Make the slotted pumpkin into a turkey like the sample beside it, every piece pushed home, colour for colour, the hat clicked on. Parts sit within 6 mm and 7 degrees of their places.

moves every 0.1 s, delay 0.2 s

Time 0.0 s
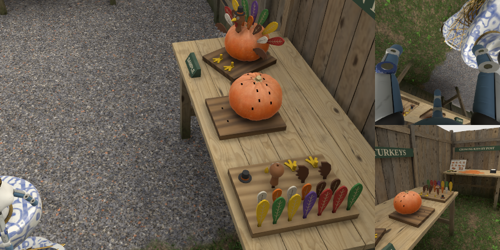C543 R378733403501600499465501594142t500418647i571541647m429541647e306678441

hold
R500498500
R500493500e500493500
R500487500e500485500
R500481500e500480500
R500476500e500479500
R500473500e501479500
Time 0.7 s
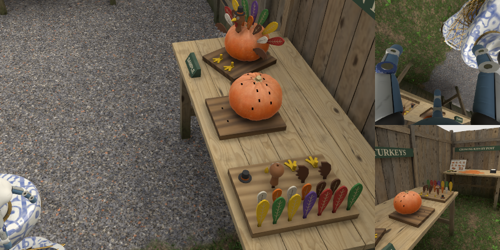C543 R378730403501600499465501594142t500418647i571541647m429541647e306675441

R500476500e501479500
R500479500e500479500
R500480500e500479500
R500480500e500479500
R500479500e500479500
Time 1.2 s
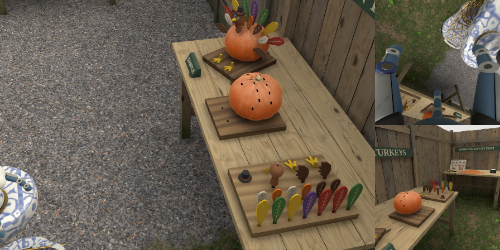C543 R377717403501600499465501594142t500418647i571541647m429541647e306663441

R500479500e500479500
R500479500e500479500
R500479500e500479500
R500479500e500479500
R500481500e500479500
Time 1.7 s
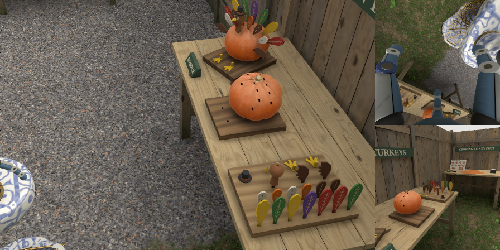C543 R377704403501600499465501594142t500418647i571541647m429541647e306651441

R500485500e500479500
R500492500e500486500
hold
R500499500
hold
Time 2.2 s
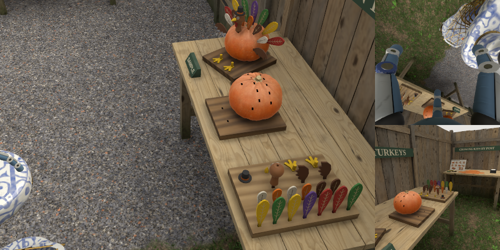C543 R377697403501600500465501594142t500418647i571541647m429541647e306641441

hold
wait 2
B503500499
B508500499
B512500498
B516500498
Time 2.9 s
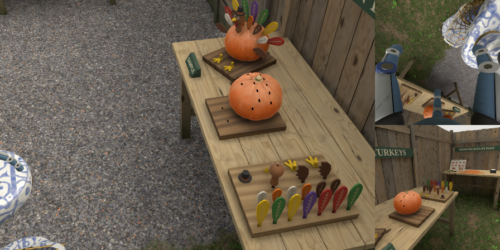C543 R378696403501600500465501594142t500418647i571541647m429541647e306641441

B520500497
B524500496
B527500495
B531500495
B534501495
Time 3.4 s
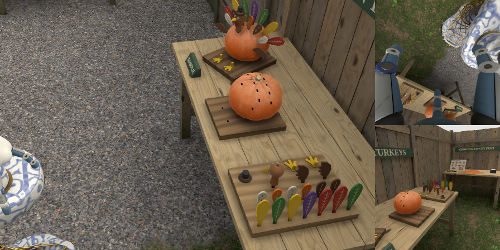C543 R388697406501600500466501594142t500418647i571541647m429541647e315641444

B538501494
B540500494
R501500500 B543500493
B545500493
B547500493
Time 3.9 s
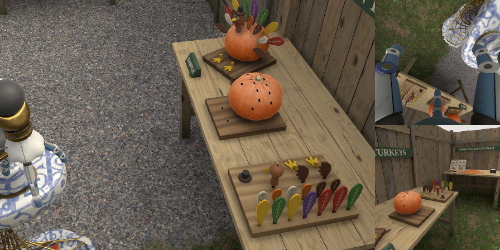C543 R406697411501600499468501595142t500418647i571541647m429541647e333641451

B549500492
B550500492
B551500492
B552500492
B553500491
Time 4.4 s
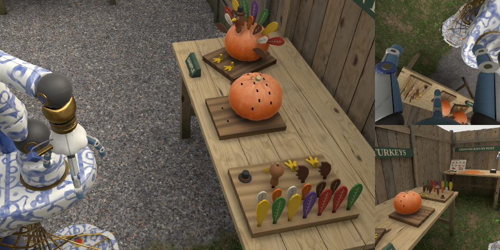C543 R430697417501600499471501596142t500418647i571541647m429541647e358641459

B553500492
B553501492
B552501492
B551500492
B549500492
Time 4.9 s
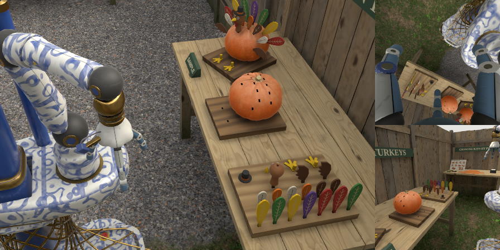C543 R454697423501600499474501597142t500418647i571541647m429541647e386641468

B548500492
B546500493
B544500493
B542500493
B539500494
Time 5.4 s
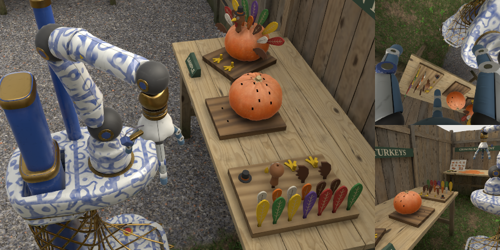C543 R480697428501600499477501597142t500418647i571541647m429541647e412641475

B536500494
B533500495
B530500495
B526501496
B522501497
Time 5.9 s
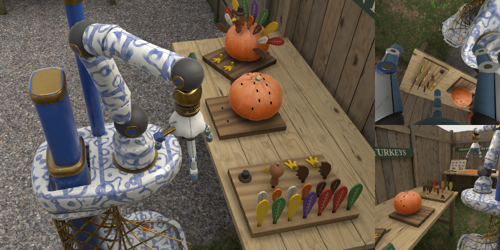C543 R499697432501600499479501598142t500418647i571541647m429541647e432641480

B518500497
B514500497
B510500498
B506500499
B503499500
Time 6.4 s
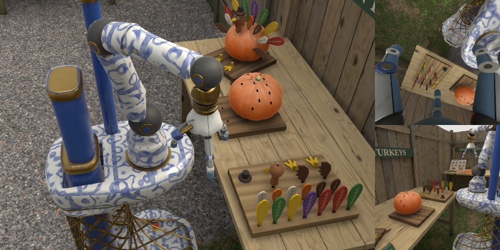C543 R508697433500600499480501598142t500418647i571541647m429541647e443641482

B508498502
B519495503
B530493505
B536491506
B537491506
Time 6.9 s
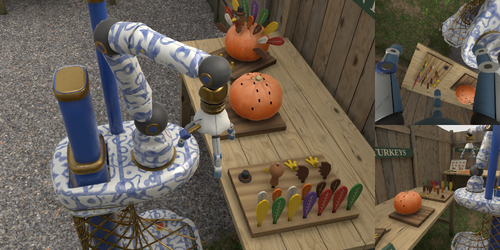C543 R515696433501600499480501598142t500418647i571541647m429541647e448641482

B534492505
B527493504
B516496502
hold
hold
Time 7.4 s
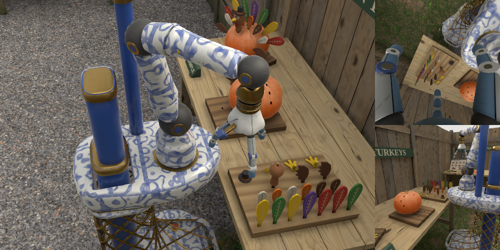C543 R535697434500600499478501598142t500418647i571541647m429541647e468641481

hold
hold
hold
hold
R505495503t500504500i496498500m504498500
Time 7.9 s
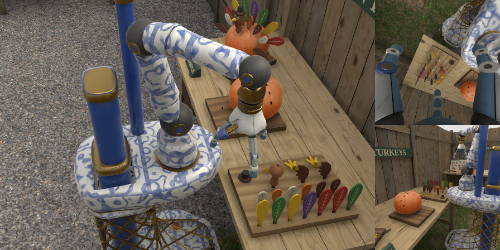C543 R535697434501600499478501598142t500418647i571541647m429541647e469641481

R512492507500502500500t500510500i492495500m508495500
R520497513500507501500t500512500i490494500m510494500
R525504517500513501500t500510500i491495500m509495500
R527508518500516501500t500507500i491495500m509495500
R526511517500518501500t500505500i491495500m509495500
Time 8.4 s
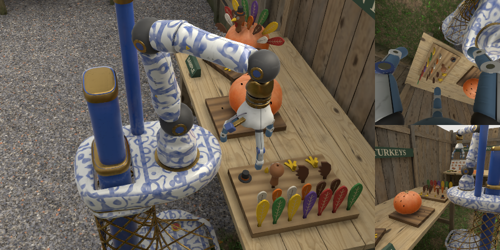C543 R541695438500600499485501599126t500429647i561535647m439535647e473640482

R525512516499519501500t500505500i491495500m509495500
R524512516499519500500t500506500i491495500m509495500
R522512515499518500500t500507500i491495500m509495500
R521512513500518500500t500508500i491495500m509495500
R520512513500518501500t500508500i490494500m510494500
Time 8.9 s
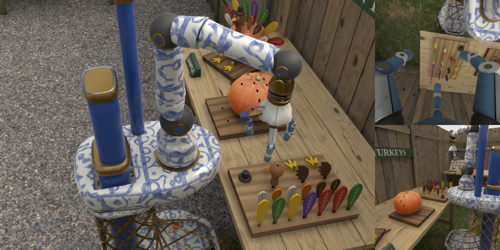C543 R555701447498600498520502598099t500439647i548528647m452528647e484638485

R520511513499518501500t500508500i490494500m510494500
R519511512499518500500t500508500i490494500m510494500
R518512512499518500500t500508500i489494500m511494500
R517512512499519501500t500511500i489494500m511494500
R518511512499519501500t500512499i495497499m505497499
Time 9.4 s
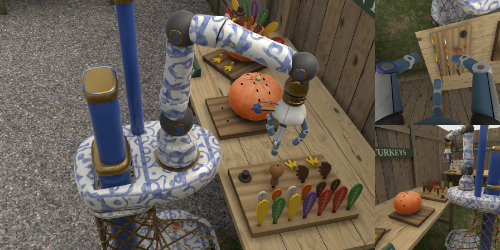C543 R566708454496600498552504585069t500451647i534520647m466520647e494638488

R518511511499518500500t500513499i496497499m504497499
R517511511498518500500t500503499
R516511511498518501500t500506498i487493496m513493496
R516511511499518501500t500501500i499500500m501500500
R516512510499518500500t500503501
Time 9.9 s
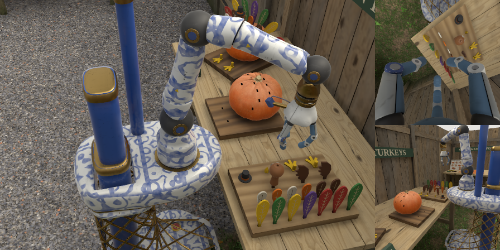C543 R576714461493600498579507561046t500465646i525514646m475514646e504639491

R516512510498518500500t500502501i505503502m495503502
R516511510498518500500t500504501
R516511511498518500500t500507498i490494497m510494497
R515511510498518501500t500516494i479488490m521488490
R515512510498518501500t500499500i502501500m498501500
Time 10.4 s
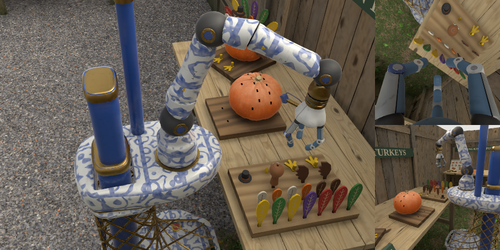C543 R585721466491600498595509530041t500470647i524514646m476514646e514642494

R516512510498518500500t500495502
R516512510498518500500
R516512511498519500500
R516512511497518500500
R516512510497518500500
